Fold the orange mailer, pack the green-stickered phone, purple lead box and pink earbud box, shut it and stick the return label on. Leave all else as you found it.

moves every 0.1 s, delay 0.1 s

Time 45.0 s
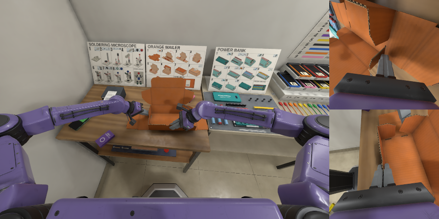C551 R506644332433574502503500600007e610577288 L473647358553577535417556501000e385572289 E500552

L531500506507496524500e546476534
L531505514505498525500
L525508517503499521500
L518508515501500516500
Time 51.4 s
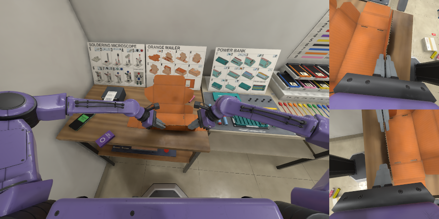C551 R533636325450587502502499600000e623570269 L496645333567574498497501400006e396563297 E500552

R507501498529447496500
R502501500532439497500
R501501500533437498500
R500500500534436498500
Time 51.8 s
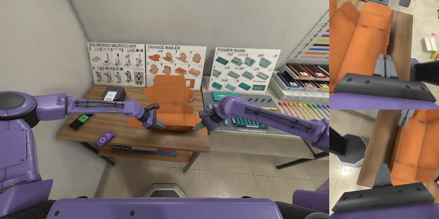C551 R536636324453588502451472583000e624572268 L496645333567574498497501400006e396563297 E500552

R500500500534436499500e501507499
R501503500532438498500
R505520500522454494500
R509538501512473490500
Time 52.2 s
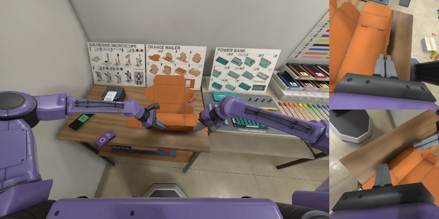C551 R537637324454589502413454520000e624574268 L496645333567574498497501400006e396563297 E500552

R507544501504489488500
R503539504501497489500e489507519
R499525512501499490500e486505523
R496513522500500491500e483501527
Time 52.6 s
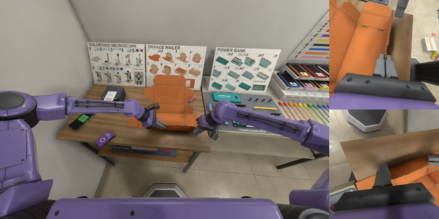C551 R538649324464593501407464503000e621576274 L496645333567574498497501400006e396562297 E500552

R493505531500500492500e478500531
R489501537500500492500
R480500536
R471500531
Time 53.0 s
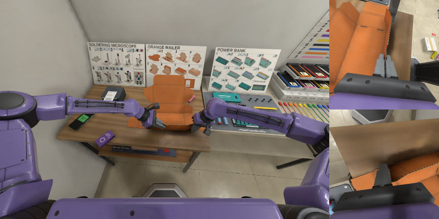C551 R536651333473596500404473503000e613576284 L496645333567574499497501400007e396562297 E500552

R462500521
R458500510
R458500496e476499521
R461499484e482500514
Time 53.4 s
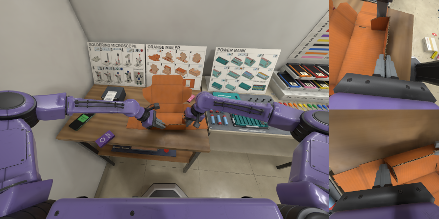C551 R527651340475597500403475503000e606575291 L496645333567575499497501400007e396562297 E500552

R473500483e490501508
Re495501503
R495500495
R498499499
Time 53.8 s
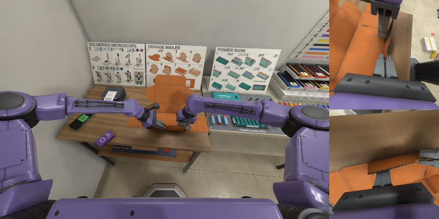C551 R518651336475597501403475503000e601574295 L496645333567574498496500400006e396563297 E500552

R503493510
R508486521
R513478527 L501500501
R515474525
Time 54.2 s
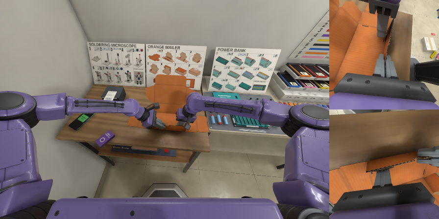C551 R519648340474597501403474503000e601573295 L496645333567574498496501400006e396562297 E500552

R511479516e504494497
R507487508
hold
hold
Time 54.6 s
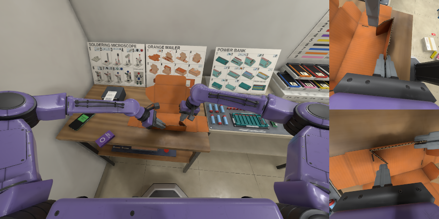C551 R522643345474597501403474503000e602572295 L496645333567574498496501400006e396563297 E500552

hold
R509488503500503507500
R518477506501506515500
R534475513501506521500
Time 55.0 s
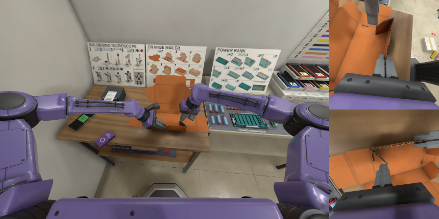C551 R523641345471596501404471504000e605572292 L496645333567574498496501400006e397563297 E500552

R546483519502504523500e537515463
R554497526502502522500e530522467
R555508532502501520500
R549518537502501517500
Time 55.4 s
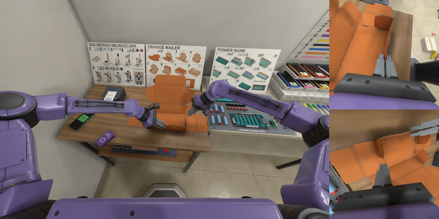C551 R536636351450586505414449508000e615577282 L496644333567574498497501400006e396562297 E500552

R541525540501501514500
R526528541501500511500
R512528540501500508500
R499525533501500507500
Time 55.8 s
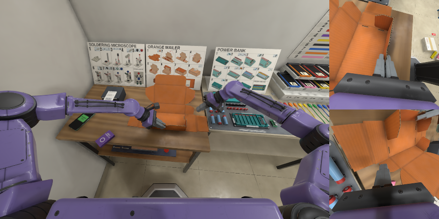C551 R549643363437577505423437508000e612583285 L496645333567574498497501400006e396562297 E500552

R490521524501501506500
R483516513501501506500
R479511503502501505500e493513503
R481507488504503504500
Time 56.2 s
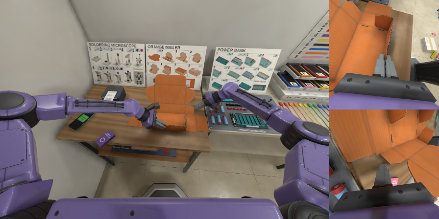C551 R546650370432573506428431507000e606588289 L496645333567574498496501400006e396562297 E500552

R485503475506505502500
R487498466510509500500
R486493464512512498500
R481490469514514494500
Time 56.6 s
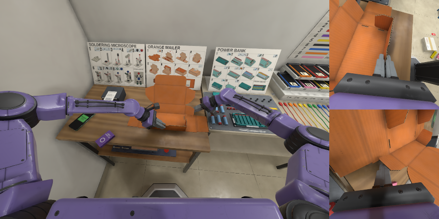C551 R541651364431571516429430507000e614587280 L496645333567574498496501400006e396563297 E500552

R477488477514514489500e516480483
R473489484514512485500
R471490490512509482500
R470492495510507479500
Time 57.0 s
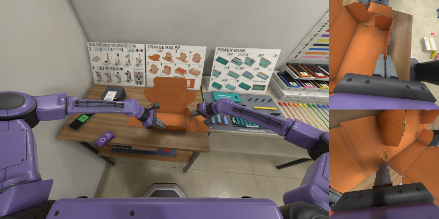C551 R535648357444575536422438508000e618581277 L496645333567574498496500400006e396563297 E500552

R469495501508506477500
R470501509506504475500e464490541
R471506516503503474500e454492546
R477508518501501478500
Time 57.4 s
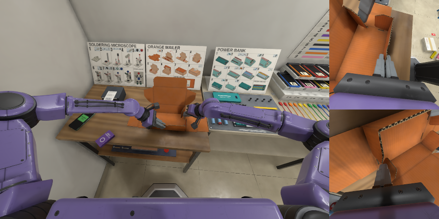C551 R525647357465583544410458508000e609577289 L496644333567574498497501400006e396562297 E500552

R484508516499501484500
R492506511499500490500
hold
hold
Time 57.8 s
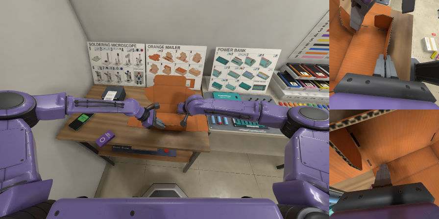C551 R520649361480588544404474509000e600575296 L496644333567574498497501400006e397562297 E500552

hold
hold
hold
hold
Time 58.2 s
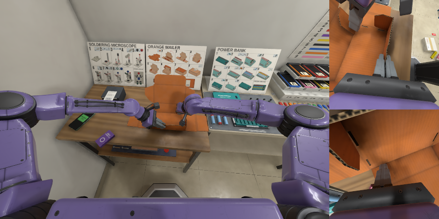C551 R520649361481588544404475509000e599575296 L496644333567574498497501400006e396562297 E500552

R500500498
R501499490
R503496480
R507488469
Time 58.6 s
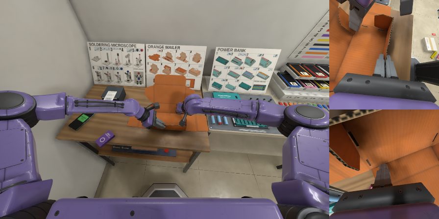C551 R520649360481588544404475509000e601575295 L496644333567574498497501400006e396562297 E500552

R511479466500500499500e522490483
R512466478501499494500e514483488
R513458495501498487534e500475498
R518462509501497482500e494476503
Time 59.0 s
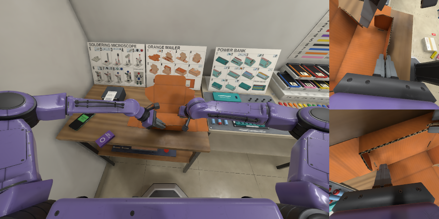C551 R523643351483588545403477509000e605571292 L496645333567574498497501400006e396563297 E500552

R523471513501497480500
R520484510500498485500
R514492506
hold
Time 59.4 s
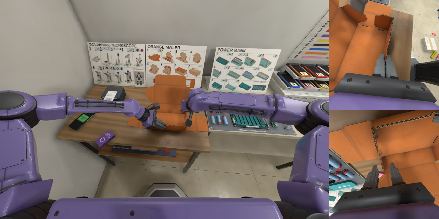C551 R530634354498589545400495506034e604565292 L496645333567574498496501400006e397562297 E500552

hold
R500500500500500499500
R500500500
R500502501
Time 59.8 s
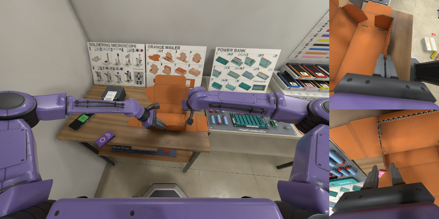C551 R531633355500589545400497505034e603565293 L496645333567574498497501400006e396562297 E500552

R500510507499499500500
R500519513498498500500
R500522514
R500519511
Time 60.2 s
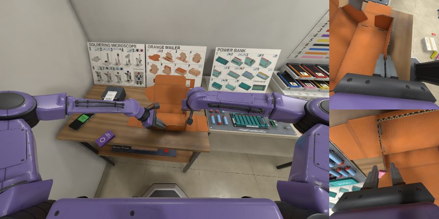C551 R530637357500590544400498504034e602567294 L496645333567574498497501400006e396562297 E500552

R501512506 L501500500498501500500
R500507503500500500466 L501500501497502500500
L502500502496502500500
L503500502496503500500
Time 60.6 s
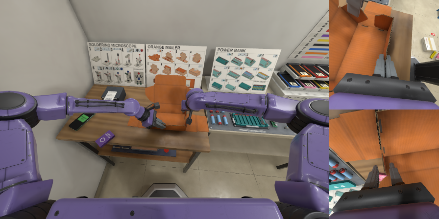C551 R531641359500590543400498504003e601568295 L496645333567574497496499400007e397563298 E500552

R500501500502501500500 L503501502495503500500
R499502498505503499500 L503501502496503500500
R498503495510505496500 L503500502
R497504492516508494500e492504506 L502500501498502500500
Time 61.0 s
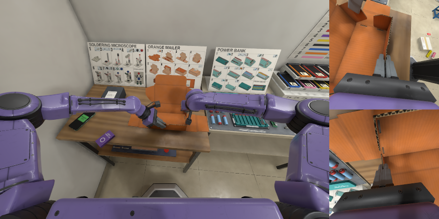C551 R530641359501589546400498506002e600568295 L497645334566574491493495400007e398565299 E500552

R496504490520509494500
R496505489522508494500
R496506489523505496500
R497506489523502497500
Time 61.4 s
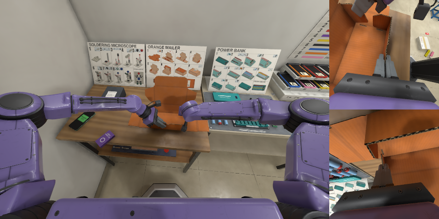C551 R530642356512576564401502516002e597570298 L497645334566574490492494400007e399565299 E500552

R497505490521500498500
R498504492517499498500
R498503494512499499500
R498502496509499499500
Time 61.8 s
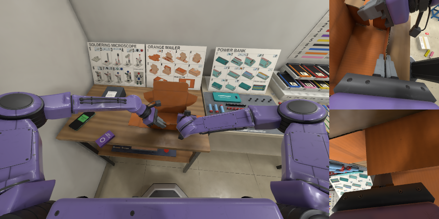C551 R529644353515559579402501517002e595574299 L497645334566574490492494401007e398565299 E500552

hold
L499498500500500499517
L491489500
L479478501
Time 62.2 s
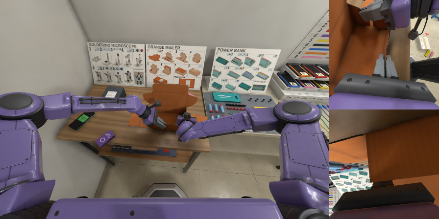C551 R529643353514555582401501517002e595575299 L497645334566574490492494400024e398565298 E500552

L463471502500500501500
L450470502500501503500e467487472
R501502499501500501500 L439479504501501505500e464493468
R501503499501501503500 L432490505503501506490
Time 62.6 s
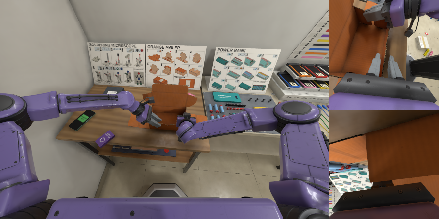C551 R529643353514555583401501517002e595575299 L486637335565575491492494400024e388561291 E500552

R502503499501501505500 L428498507504501507500
R503503499501500508500 L426502507504501508495
R504502499501500509500 L425503507504500508500
R504502499501500510500 L428504507503500508493e476504468
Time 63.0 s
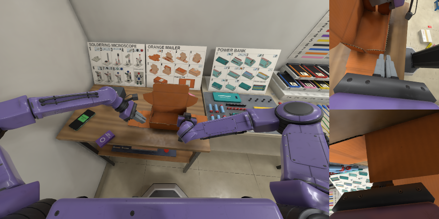C551 R529643353512555583402496517002e597574298 L464635337560580494492498400007e379560280 E500552

R504502499501500509500 L444503505502500506500e482505475
R503502499501500507500 L464502503503504504500e490505486
R502502499501500505500 L482501502513519502500e494505492
L493500501524536500500e496509496
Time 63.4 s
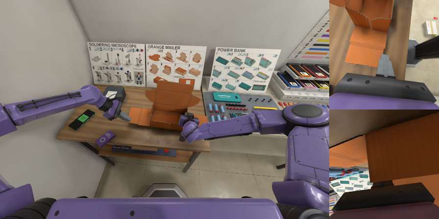C551 R530643353507555583402487517002e601574296 L447636338556583496491501400000e374562274 E500552

L498500501533550499500e496512497
L499501500537557498500
L499500500539560498500
L500500500540561497500
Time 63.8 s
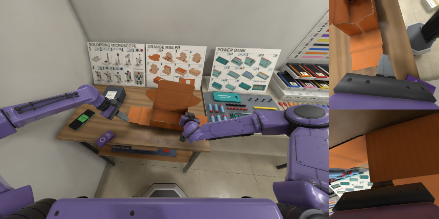C551 R530643353506555583402486516002e601574295 L446636339554584496444532423000e373566273 E500552

L500500500540561497500
L498502503537558498500e498512499
L489512516527543502500
L478522530516525505500
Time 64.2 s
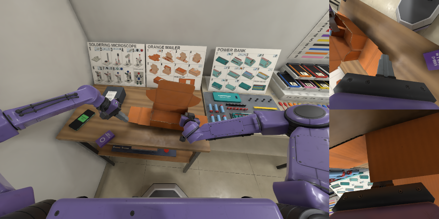C551 R530643353506555583402486516002e601574295 L446636339554584496416554490000e372569273 E500552

L474527536507511507500
L476524533503503507500
L485516522
L492508512
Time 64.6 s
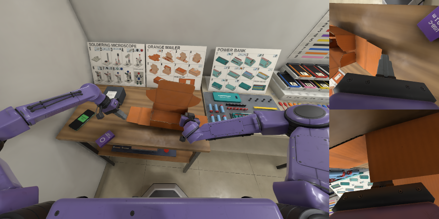C551 R530643352506556583402486517002e601574295 L438644349548588496413548508000e377570279 E500552

hold
hold
hold
hold
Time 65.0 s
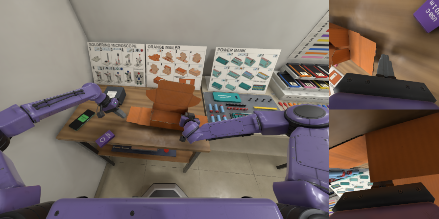C551 R530643353506555583402486516002e601574295 L437645351547588497412547507000e377571280 E500552

L501513505501499495500
L504524509502498490500
L513526511504497484500
L522515510505496481500
L527495507506495482500
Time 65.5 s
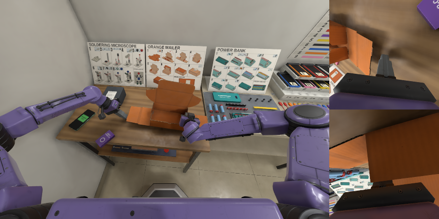C551 R530643352506556583402486517002e601574295 L439651353556583500417556507000e378576281 E500552

L529479505506494486500
L532477504506494489500e496503494
R500502500501501500500e501504500 L536484503506494491500
R498502500501500497500 L539493502506494492500
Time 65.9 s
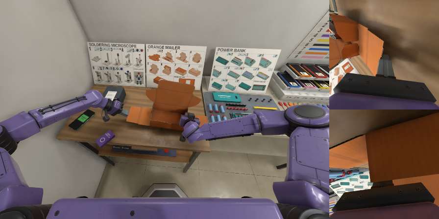C551 R531644353507556583402487517002e601575296 L448646355568573508426567506000e376577280 E500552

R496502500501500495500 L541498501506494494500
R495502500500500492500 L539492502505494497500
R495503500500500490500 L539484501505495499500
R495502501500500491500 L537476500504497502500
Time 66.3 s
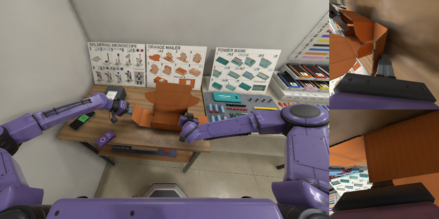C551 R530644353512556582402495517002e597575298 L459644355571568517430571506000e377577281 E500552

L537473499504497504500
L535475499503498505500
L532481499502498504500
L522488500
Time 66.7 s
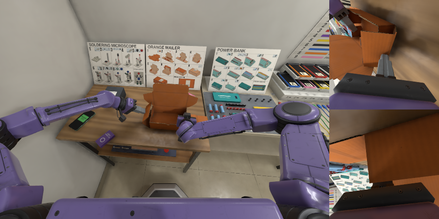C551 R529644353515555582402500518002e595575299 L469637355568570521428569506000e379572283 E500552

hold
hold
hold
hold
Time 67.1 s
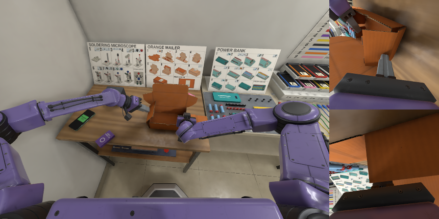C551 R529644353515555582402501518002e595575299 L474634355567571522426567506000e382568286 E500552

hold
L496498502501500502500
L491497503502499503530
L487495504502499504500
L486494504502499505540
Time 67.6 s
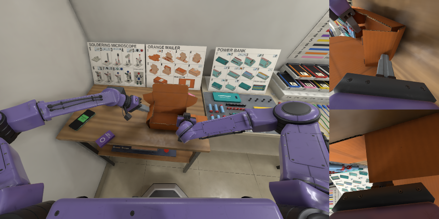C551 R529644353515555582402501517002e595575299 L473634355565572524425566507021e381567285 E500552

L488495504502499504530
R500502500 L491496503502499503530
L498502502501499501500e499502499
L506507501501499498500
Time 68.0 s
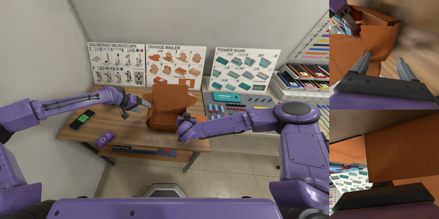C551 R529644353515555582402501517002e595575299 L469632356562574526422562507075e380565284 E500552

L515515501501499494500
L521520500501498492500
L522518500502498492500
L520511500502497495487
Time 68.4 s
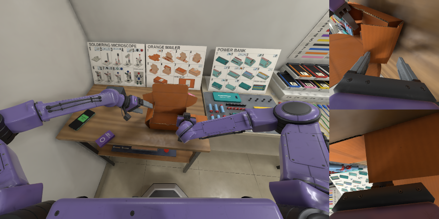C551 R529643353515555582401501517002e595575299 L473636357566570527426567507075e382569286 E500552

L517505500503497499500
L514501500504497504488
L511501500505497511500e521467514
L509503501505498517500e533453518
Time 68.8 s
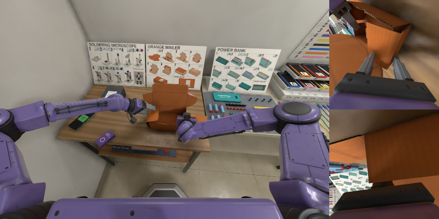C551 R529643353515555582401501517002e595575299 L479638357565568532426567507053e386565289 E500552

L508505501507497522500e547443520
L506508502508496524496e552444518
L504510503510495525500e549459516
L502512504510496525494
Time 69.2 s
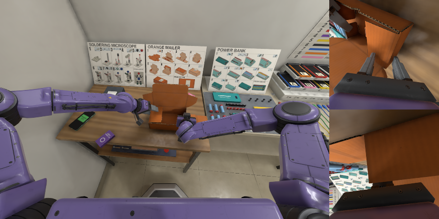C551 R529644353515555582402501517002e595575299 L481639357548579539413549508049e400549295 E500552

L500512505511497525500
L500511505510497524493
L498510504510498525500
L497508504510499525490
